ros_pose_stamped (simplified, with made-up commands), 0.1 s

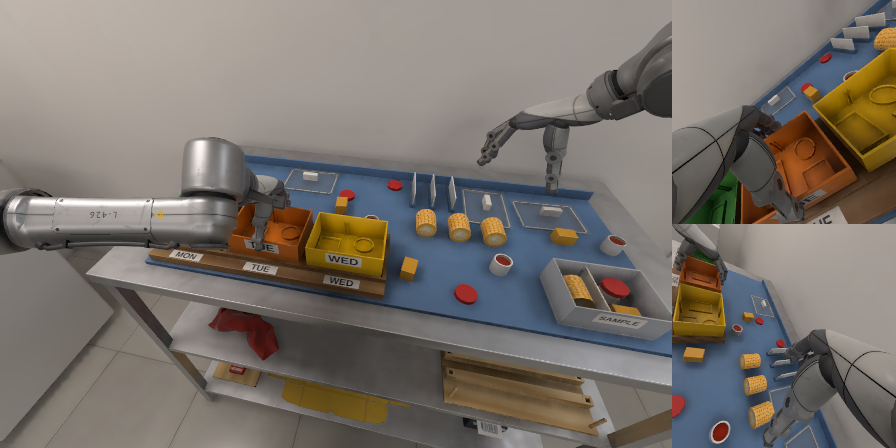R 589 -326 214, 0 0 -100, 82 57 0, 104, tips 9 -10 133, 25 112 135, 6 113 135, -11 113 131. L 589 130 86, 5 3 -100, -98 21 -4, 104, tips 9 9 132, 25 -111 134, 6 -111 135, -11 -111 132. Base. Head 0 42. Camera 139 -1 495, 74 0 -67, 0 -100 0
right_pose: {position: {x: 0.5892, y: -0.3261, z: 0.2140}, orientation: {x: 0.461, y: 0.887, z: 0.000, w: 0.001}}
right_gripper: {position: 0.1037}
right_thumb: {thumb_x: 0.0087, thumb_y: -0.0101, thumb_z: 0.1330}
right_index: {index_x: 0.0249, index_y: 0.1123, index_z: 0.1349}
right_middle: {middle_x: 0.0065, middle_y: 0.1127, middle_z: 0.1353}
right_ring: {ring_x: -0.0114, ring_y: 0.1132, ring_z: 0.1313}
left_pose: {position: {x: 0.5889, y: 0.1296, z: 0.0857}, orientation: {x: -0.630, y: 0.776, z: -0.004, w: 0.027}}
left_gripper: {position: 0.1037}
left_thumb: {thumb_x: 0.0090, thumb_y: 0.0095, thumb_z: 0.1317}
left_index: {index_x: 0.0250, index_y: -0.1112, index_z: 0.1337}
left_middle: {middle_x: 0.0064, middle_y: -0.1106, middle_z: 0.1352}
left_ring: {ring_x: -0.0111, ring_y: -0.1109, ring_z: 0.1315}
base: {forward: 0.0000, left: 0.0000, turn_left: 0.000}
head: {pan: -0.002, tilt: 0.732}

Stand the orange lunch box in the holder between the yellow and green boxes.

right_pose: {position: {x: 0.5892, y: -0.3259, z: 0.2141}, orientation: {x: 0.461, y: 0.887, z: -0.001, w: 0.001}}
right_thumb: {thumb_x: 0.0088, thumb_y: -0.0099, thumb_z: 0.1331}
right_index: {index_x: 0.0249, index_y: 0.1122, index_z: 0.1349}
right_middle: {middle_x: 0.0065, middle_y: 0.1127, middle_z: 0.1354}
right_ring: {ring_x: -0.0114, ring_y: 0.1131, ring_z: 0.1314}
left_pose: {position: {x: 0.5914, y: 0.1316, z: 0.0808}, orientation: {x: -0.631, y: 0.776, z: 0.001, w: 0.007}}
left_gripper: {position: 0.0896}
left_thumb: {thumb_x: 0.0038, thumb_y: -0.0028, thumb_z: 0.1322}
left_index: {index_x: 0.0240, index_y: -0.0962, index_z: 0.1365}
left_middle: {middle_x: 0.0064, middle_y: -0.0966, middle_z: 0.1362}
left_ring: {ring_x: -0.0109, ring_y: -0.1049, ring_z: 0.1325}
